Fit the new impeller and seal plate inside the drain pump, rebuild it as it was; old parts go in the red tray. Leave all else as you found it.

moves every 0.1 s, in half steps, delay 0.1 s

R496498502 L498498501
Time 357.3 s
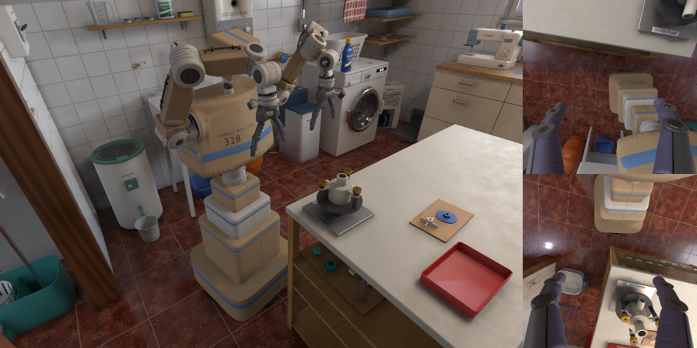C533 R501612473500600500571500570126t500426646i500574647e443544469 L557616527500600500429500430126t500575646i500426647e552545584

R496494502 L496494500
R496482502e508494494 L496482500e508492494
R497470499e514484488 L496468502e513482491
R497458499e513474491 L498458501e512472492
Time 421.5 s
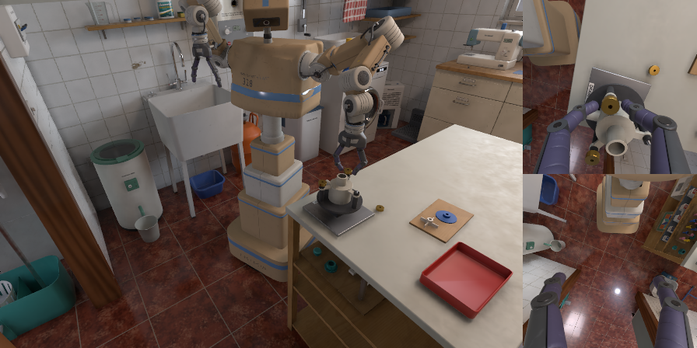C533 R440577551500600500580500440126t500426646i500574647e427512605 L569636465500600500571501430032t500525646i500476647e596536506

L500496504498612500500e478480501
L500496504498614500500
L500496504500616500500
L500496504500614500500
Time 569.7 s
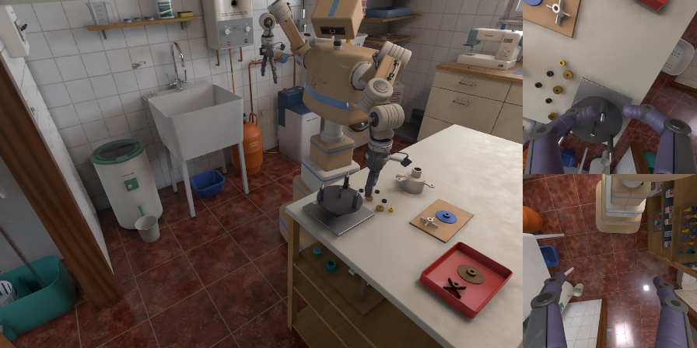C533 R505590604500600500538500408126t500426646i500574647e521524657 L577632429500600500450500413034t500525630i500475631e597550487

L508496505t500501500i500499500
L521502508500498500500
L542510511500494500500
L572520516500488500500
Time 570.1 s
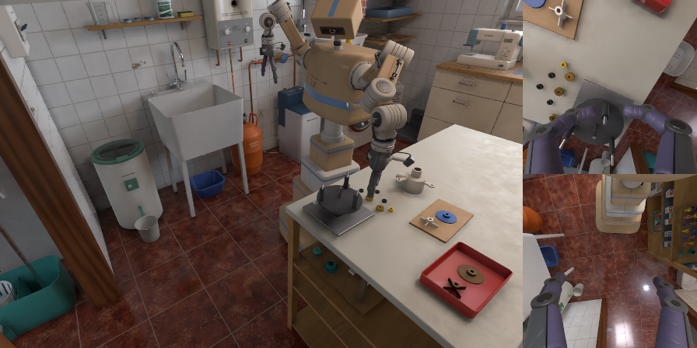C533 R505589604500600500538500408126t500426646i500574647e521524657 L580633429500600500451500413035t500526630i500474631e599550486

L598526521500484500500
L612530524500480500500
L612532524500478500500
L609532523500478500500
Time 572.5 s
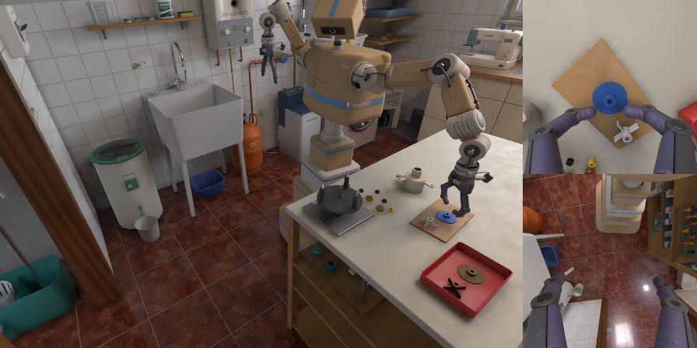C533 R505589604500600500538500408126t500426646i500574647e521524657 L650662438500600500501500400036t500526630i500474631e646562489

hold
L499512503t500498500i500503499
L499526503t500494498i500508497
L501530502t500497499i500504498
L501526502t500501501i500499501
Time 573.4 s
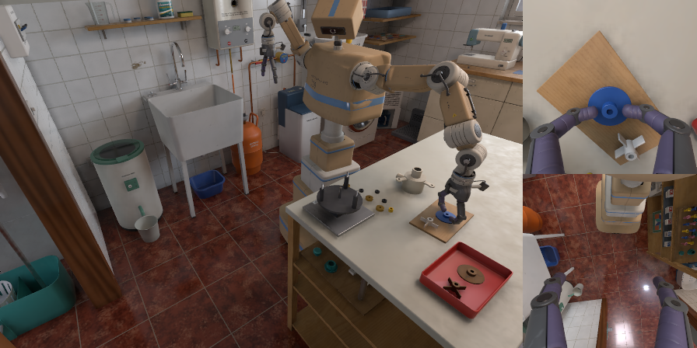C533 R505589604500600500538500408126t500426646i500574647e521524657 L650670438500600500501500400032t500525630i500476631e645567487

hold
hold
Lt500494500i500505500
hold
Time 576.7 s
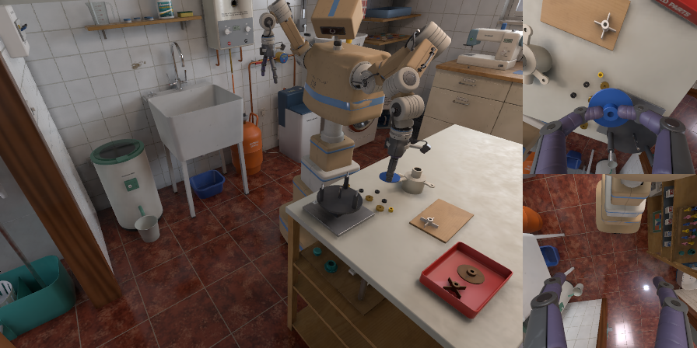C533 R505589604500600500538500408126t500426646i500574647e521524657 L596633448501600500448500415016t500518629i500485630e624540493

L392474523499524503500
L397480520499520503500
L421494517501516502500
L449504513499510503500
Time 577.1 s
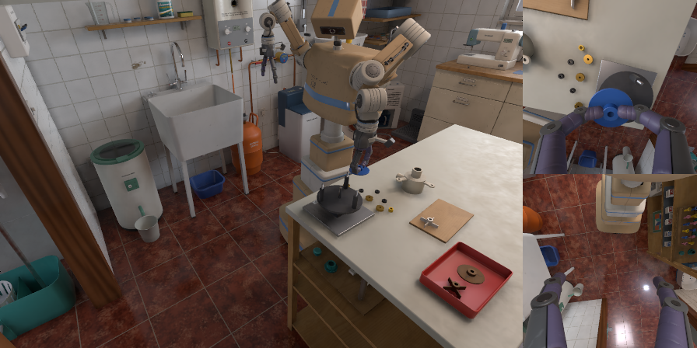C533 R505589604500600500538500408126t500426646i500574647e521524657 L572628453501600500433501425016t500518629i500485630e609537494

L478504507499504503500
L495498503
hold
hold
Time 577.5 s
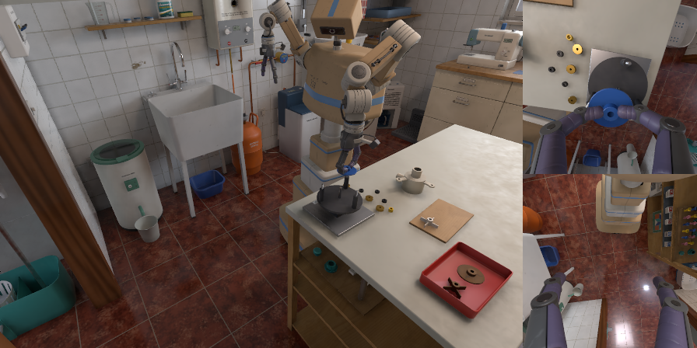C533 R505589604500600500538500408126t500426646i500574647e521524657 L565630454500600500430500429016t500518629i500485630e604538494

L493510497501474502500
L483526492502446503500
L482540490502422506500
L486544492502412506500
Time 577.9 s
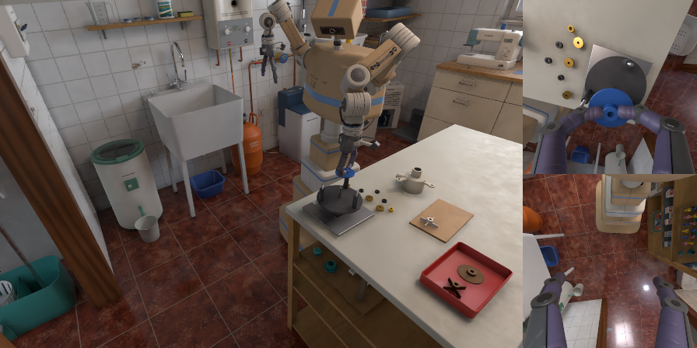C533 R505589604500600500538500408126t500426646i500574647e521524657 L564631453499600501439500420016t500518629i500485630e603541491

L492540498502426506500
L498534501500448504500i500519488
L499520503499474503500
L499506503499490503500
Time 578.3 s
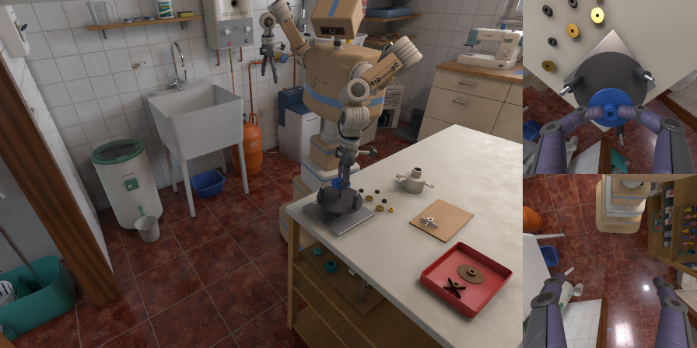C533 R505589604500600500538500408126t500426646i500574647e521524657 L561641452495600501490500401016t500518629i500485630e605549486

hold
hold
L504498502
L504500502
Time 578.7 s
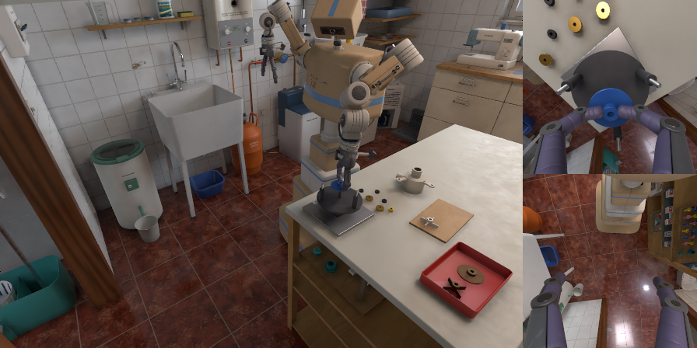C533 R505589604500600500538500408126t500426646i500574647e521524657 L560643452494600500498500400016t500518629i500485630e605550486

L502502503
L502502503
L502502503
L502504503
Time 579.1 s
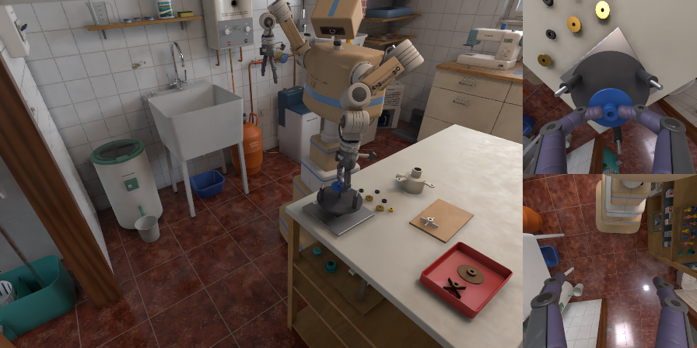C533 R505589604500600500538500408126t500426646i500574647e521524657 L561644452494600500498500400016t500518629i500485630e606550485

L502504503
L502508503
L502512503
L502516503
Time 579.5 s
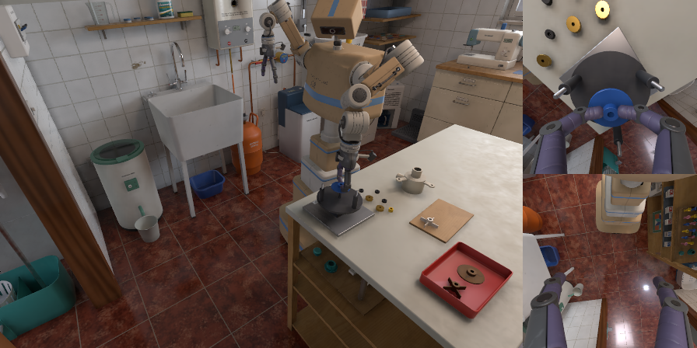C533 R505589604500600500538500408126t500426646i500574647e521524657 L561645452493600500498500400016t500518629i500485630e606551485

L501516502
L499514503
L499510503
hold
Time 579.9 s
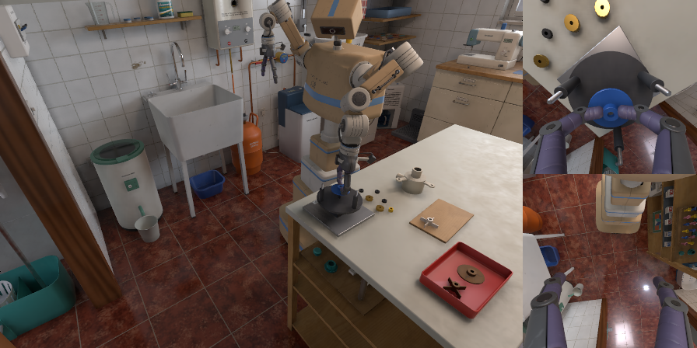C533 R505589604500600500538500408126t500426646i500574647e521524657 L561647452494600500498500400016t500518629i500485630e605552484

hold
hold
L501512502
L501520502
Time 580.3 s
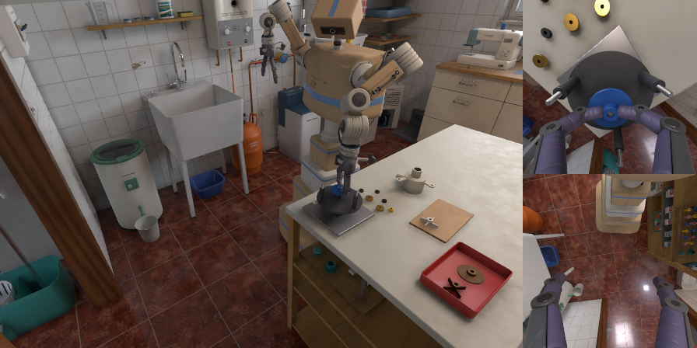C533 R505589604500600500538500408126t500426646i500574647e521524657 L561648452494600500498500400016t500518629i500485630e605552484

L501522502
L499522503
L499524503
L501524502
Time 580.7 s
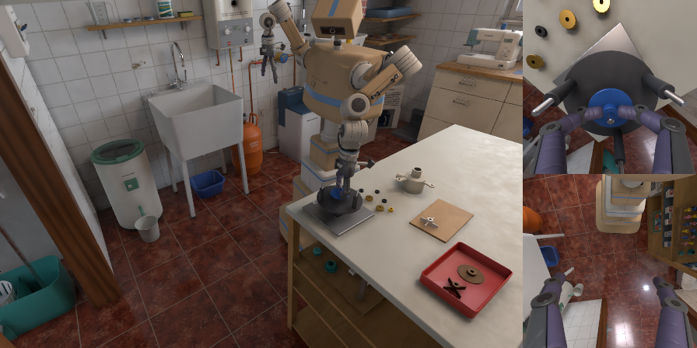C533 R505589604500600500538500408126t500426646i500574647e521524657 L561651452494600500498500400016t500518629i500485630e604554484

L501522502
L499522503
L499522503
L501522502
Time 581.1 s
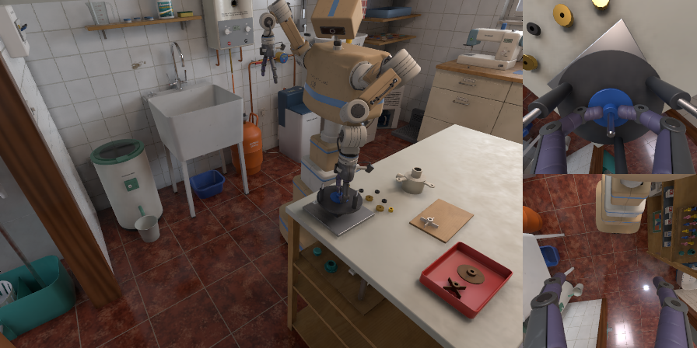C533 R505589604500600500538500408126t500426646i500574647e521524657 L561656452494600500498500400016t500518629i500485629e604556483

hold
hold
hold
L502518503
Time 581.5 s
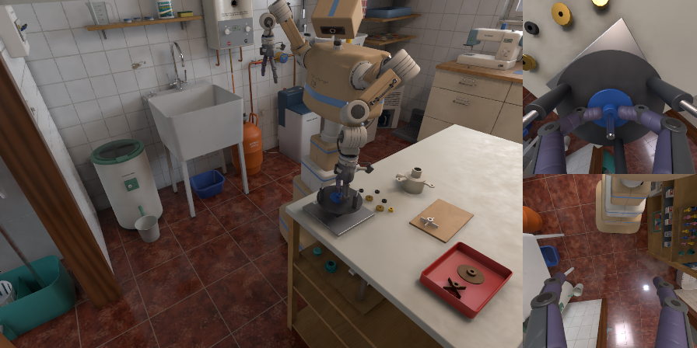C533 R505589605500600500538500408126t500426646i500574647e521524656 L561656452493600500498500400017t500518628i500484628e603557482

Lt500491497i500515494
Lt500497499i500506498
L502518503500502500500t500501500i500499500
Lt500503501i500497501
L502512503t500505502i500495502
L502490503t500508504i500491504
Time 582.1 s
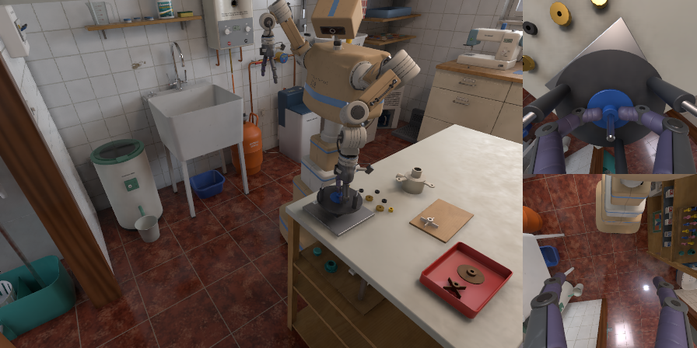C533 R505590604500600500538500408126t500426646i500574647e521524656 L561657452493600500497499400018t500518625i500484626e603557482

L502462503t500510506i500489506
L502428503t500508504i500491504
L502408506t500501501i500497501
L502416506i500501500
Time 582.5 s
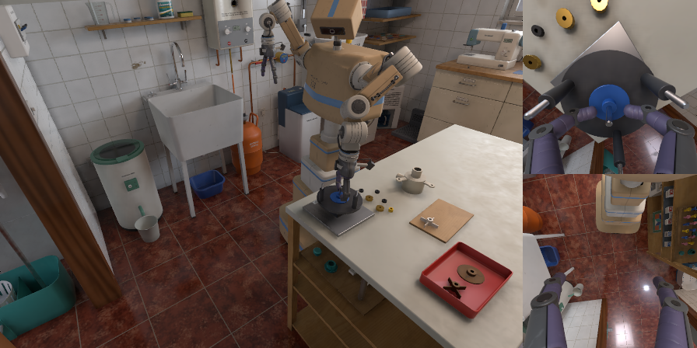C533 R505590604500600501538500408126t500426646i500574647e521524657 L561652451493600500497500400034t500526630i500475630e605553484

L500438504
L501466502
L501486502t500499500
hold
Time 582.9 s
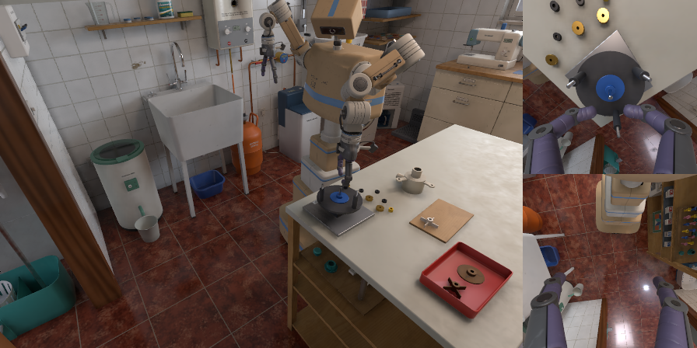C533 R505589604500600500538500408126t500426646i500574647e521524657 L561637452493600500497500400035t500526630i500475631e606546487

hold
hold
Lt500505506i500494506
Lt500518513i500479514
Lt500535516i500462516
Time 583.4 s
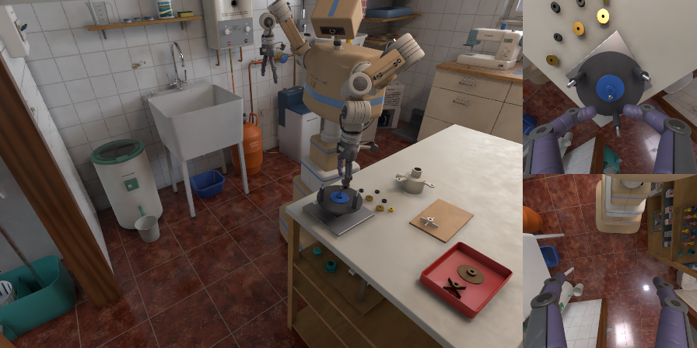C533 R505589604500600500538500408126t500426646i500574647e521524657 L561637452494600500497500400036t500527632i500474632e606546487

Lt500541509i500459509
Lt500530502i500471502
Lt500515499
hold
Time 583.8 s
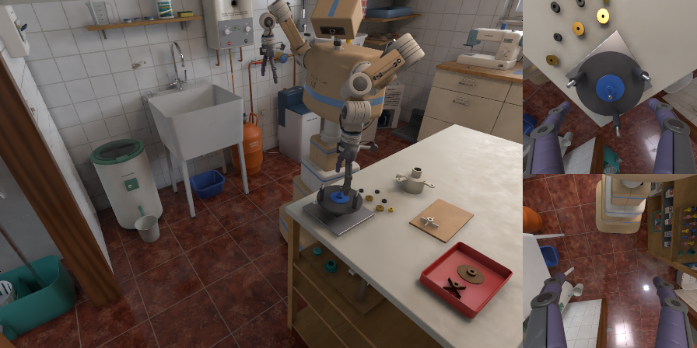C533 R505589604500600500538500408126t500426646i500574647e521524657 L561637452494600500497500400123t500569647i500430647e606546487

hold
L510482501499494498500t500495500i500506500
L519470497499490498500t500488500i500512500
L532472494500486500500t500488500i500512500
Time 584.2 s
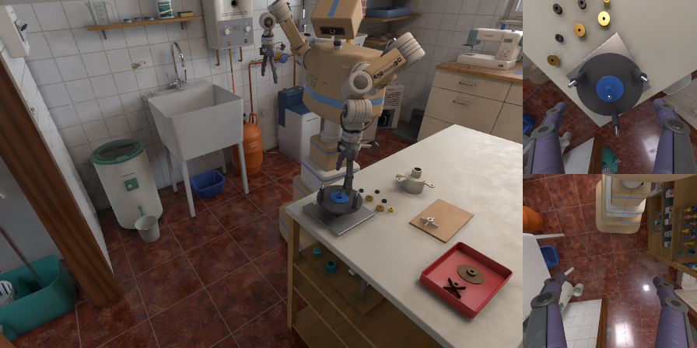C533 R505589604500600500538500408126t500426646i500574647e521524657 L562635451494600499500499400125t500571647i500429647e606546488

L542482492500484500500t500490499i500511499
L550490490501482497500t500494500i500511500
L549496488501482497500t500495500i500511500
L547500489499480498500t500495500i500512500
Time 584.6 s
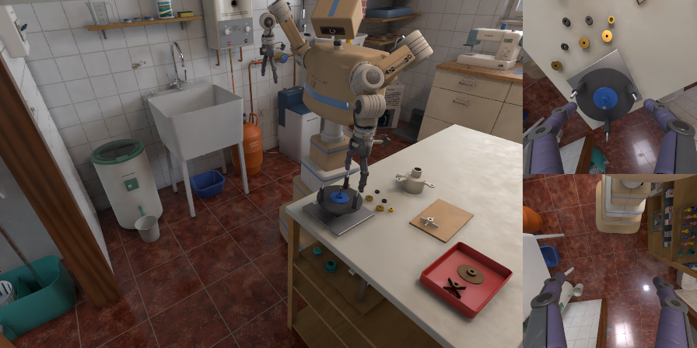C533 R505589604500600500538500408126t500426646i500574647e521524657 L571632449495600499512500401097t500558646i500444647e612545488

L550504490499478498500t500494500i500512500
L550504490500478500500t500493500i500512500
L549506488500478500500t500492500i500512500
L548508491501476497500t500492500i500512500
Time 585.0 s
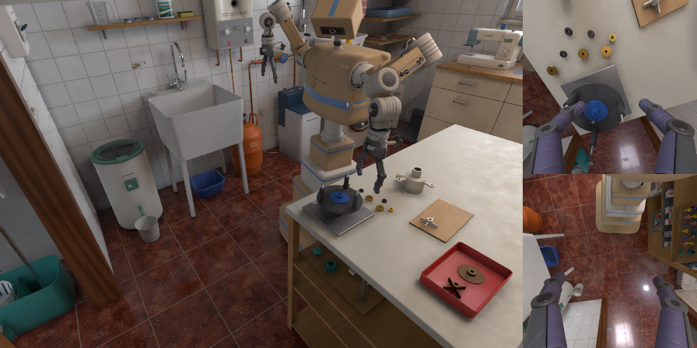C533 R505589604500600500538500408126t500426646i500574647e521524657 L581633446495600499527500404075t500551646i500458647e619547488

L546508490501476497500t500492500i500512500
L546508490499476498500t500492500i500512500
L547508489499476498500t500492500i500506500
L548510491501476497500t500488500i500505500
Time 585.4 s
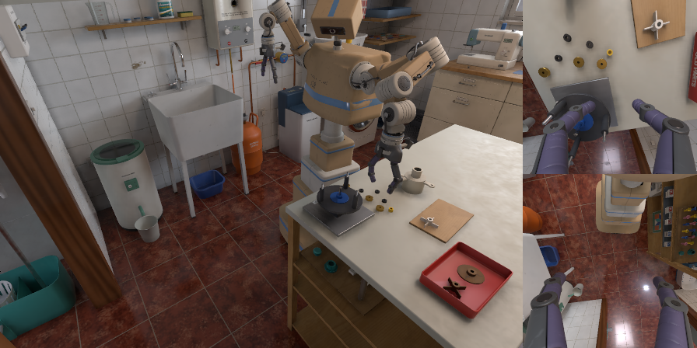C533 R505589604500600500538500408126t500426646i500574647e521524657 L591636443496600498544500410052t500540646i500472647e625550487

L550510490501474497500t500488500i500504500
L547510489499474498500t500488500
L547510489499474498500t500495499i500510498
L547512492502476499500t500496500i500501500
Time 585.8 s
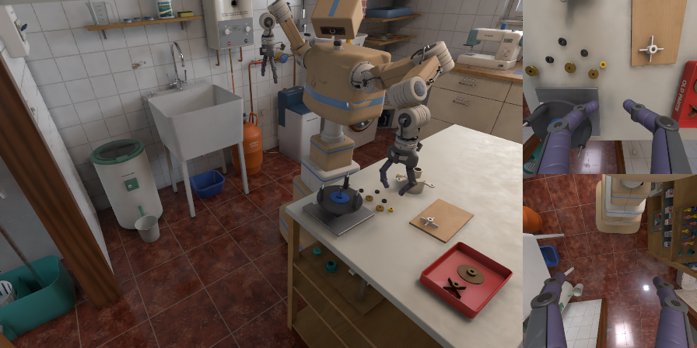C533 R505589604500600500538500408126t500426646i500574647e521524657 L599638440498600498558500419035t500528646i500476647e630553487

L547512492502476499500t500498500
L546512490499476498500
L546514490499476498500
L544514491502478499500
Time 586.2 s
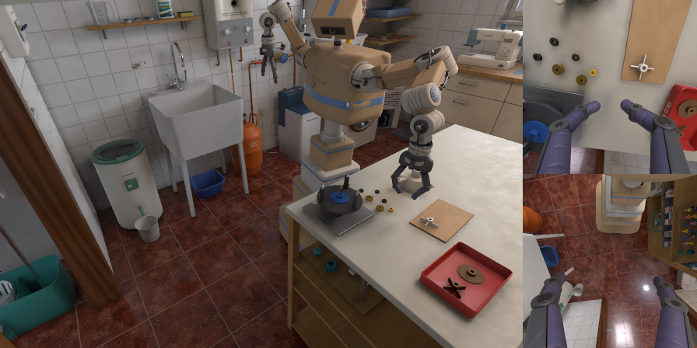C533 R505589604500600500538500408126t500426646i500574647e521524657 L610642437499600498574500432029t500524646i500478647e634556486

L544514491502478499500
L546518490499478498500
L546520490499478498500
L542520492499480498500
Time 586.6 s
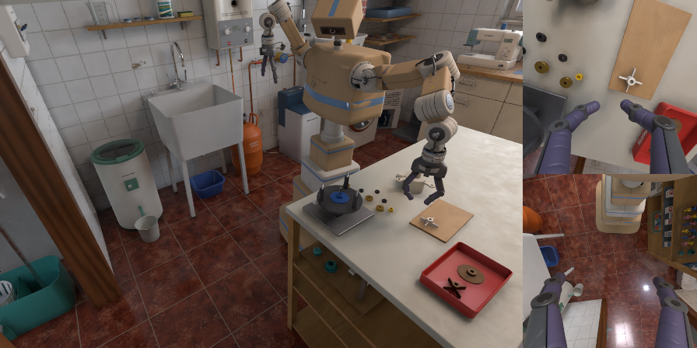C533 R505589604500600500538500408126t500426646i500574647e521524657 L620646434499600499584500446030t500524646i500477647e636560486

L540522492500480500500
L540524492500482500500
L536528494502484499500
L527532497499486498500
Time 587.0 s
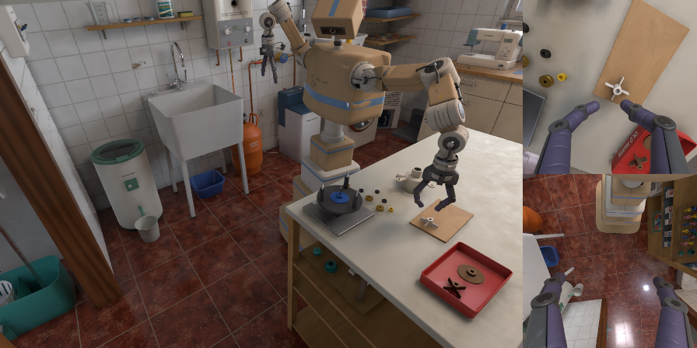C533 R505589604500600500538500408126t500426646i500574647e521524657 L628652431499600500591500458030t500524646i500477647e637564484

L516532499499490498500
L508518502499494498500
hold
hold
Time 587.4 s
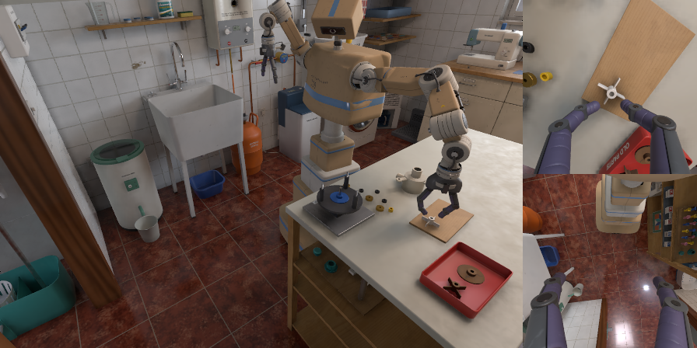C533 R505589604500600500538500408126t500426646i500574647e521524657 L631658430500600500593500464030t500524646i500477647e637569483

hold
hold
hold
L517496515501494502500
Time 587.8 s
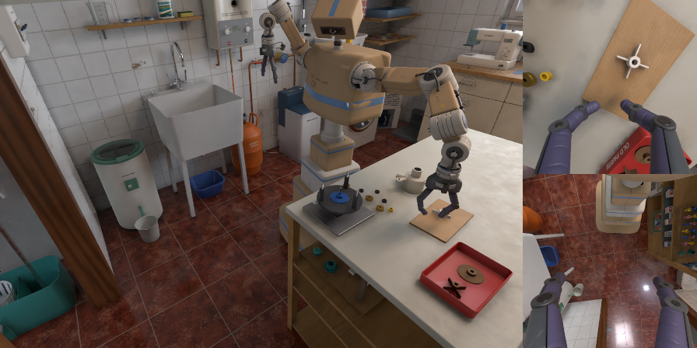C533 R505589604500600500538500408126t500426646i500574647e521524657 L631658430501600500593499464030t500524646i500477647e637569483

L533496526501488502500
L553496540498478501500
L566496548498472501500
L558498544500476500500
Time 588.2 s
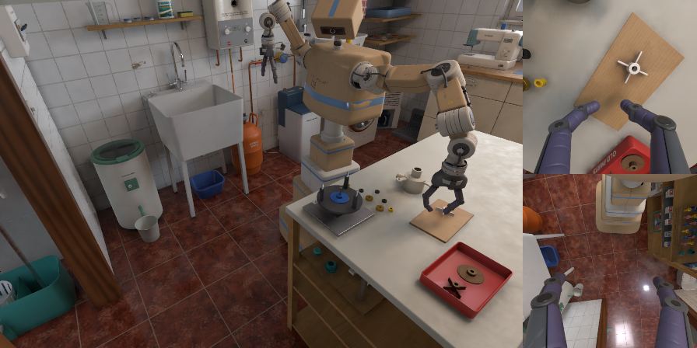C533 R505589604500600500538500408126t500426646i500574647e521524657 L639658436500600499597500475030t500524646i500477647e644567487

L541498531502484499500
L520498516502492499500
hold
hold
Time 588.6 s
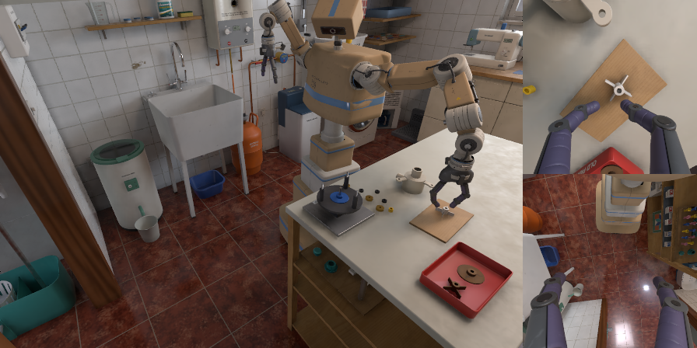C533 R505589604500600500538500408126t500426646i500574647e521524657 L646658441500600500599500485030t500524646i500477647e651564492

hold
L511496510
L521496515
L522496517
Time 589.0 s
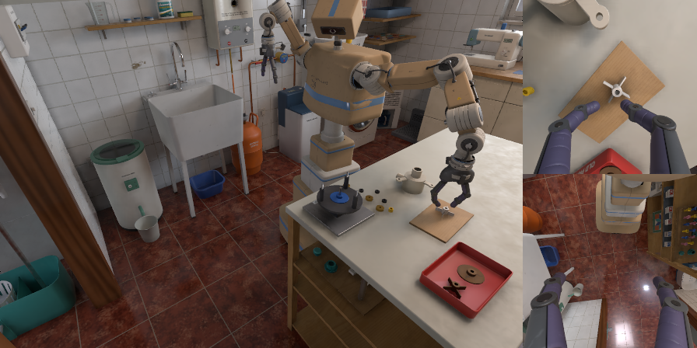C533 R505589604500600500538500408126t500426646i500574647e521524657 L648658442500600500599500485030t500524646i500477647e651564492

L520496516
L512496511
hold
hold
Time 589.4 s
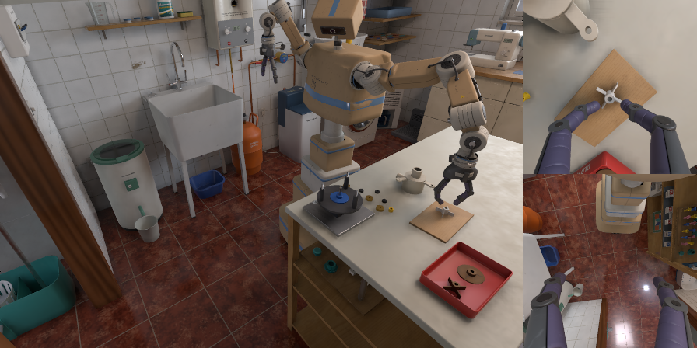C533 R505589604500600500538500408126t500426646i500574647e521524657 L651658444500600500599500485030t500524646i500477647e654562494

hold
L502510503t500499500i500502500
L502522503500498500500t500494498i500508497
L501526502t500498500i500502500
L501522502i500499500
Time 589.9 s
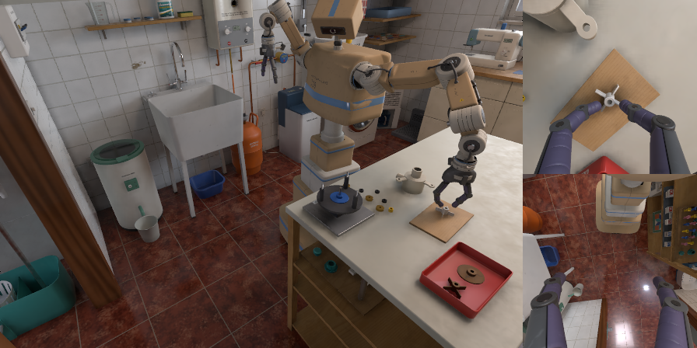C533 R505589604500600500538500408126t500426646i500574647e521524657 L651661444500600500599500486022t500521645i500481645e654564494

L499516503t500502501
L499512503
hold
hold
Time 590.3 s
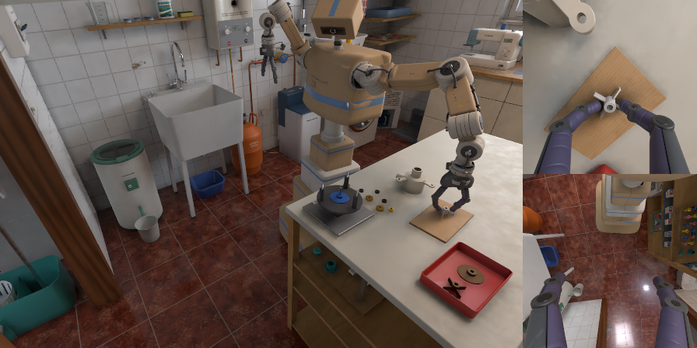C533 R505589604500600500538500408126t500426646i500574647e521524657 L651665444500600500599500486026t500522646i500479646e653566493

hold
Lt500495500i500504501
hold
Lt500495500i500504500
Lt500495500i500506500
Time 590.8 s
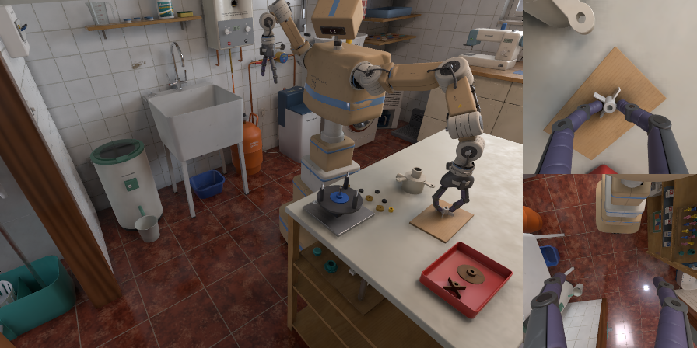C533 R505589604500600500538500408126t500426646i500574647e521524657 L651665444500600500599500486019t500518646i500482647e653566493

Lt500495500i500506500
Lt500495500
Lt500485493i500522489
Lt500472483i500541473
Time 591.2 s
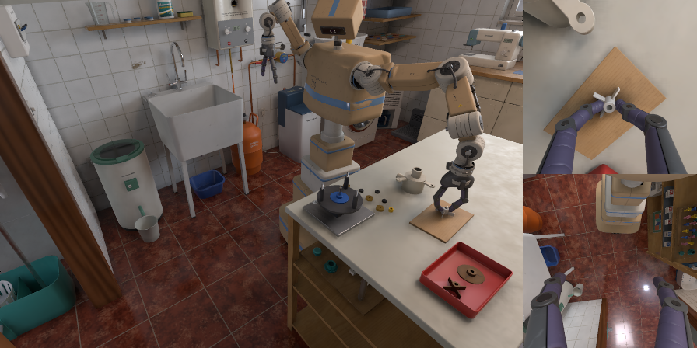C533 R505589604500600500538500408126t500426646i500574647e521524657 L651665444500600500599500486013t500514647i500484648e653566493

Lt500462472i500551455
Lt500464474i500550457
L502486503t500464475i500551457
L502474503i500552456
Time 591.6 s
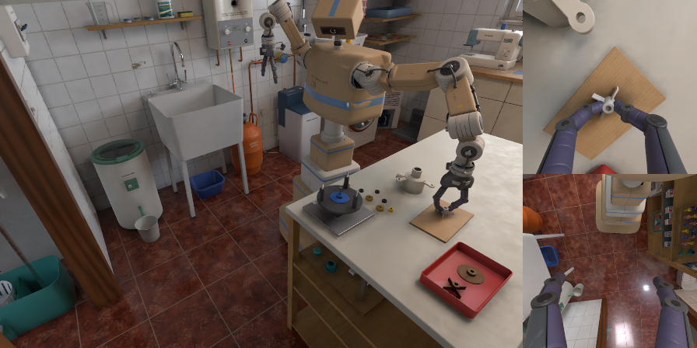C533 R505589604500600500538500408126t500426646i500574647e521524657 L651665444500600500599500486009t500511645i500485646e653566493

L500464504500502500500i500552457
L499460503
L499470503
hold
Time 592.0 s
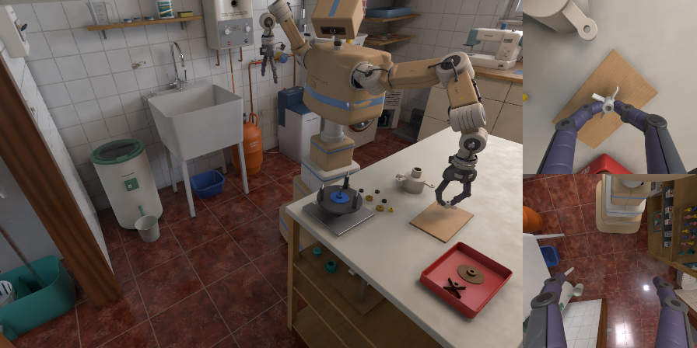C533 R505589604500600500538500408126t500426646i500574647e521524657 L651658444500600500599500485009t500511645i500485646e654563494

hold
hold
hold
L482490505498502501500
L457482506498506501500
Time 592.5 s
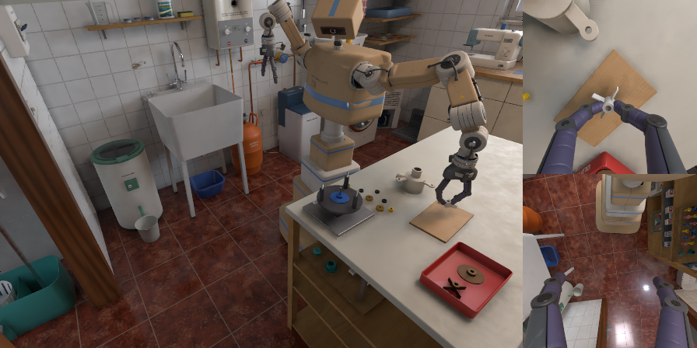C533 R505589604500600500538500408126t500426646i500574647e521524657 L651658444500600500599500485009t500511645i500485646e653562494

L427472508500512500500
L405464510500518500500
L392460512500522500500
L389460511500524500500
